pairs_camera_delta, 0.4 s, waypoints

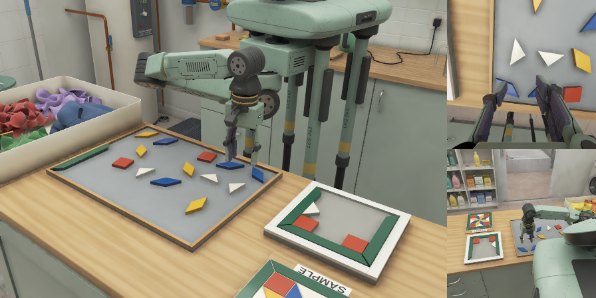R 49 18 1061, -2 89 45, -88 -23 43, 54. Base. Camera 576, 1 -89 -46

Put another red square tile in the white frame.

position x=-87 y=-33 z=+89 rotation rx=+0.7 ry=-3.6 rz=-1.7
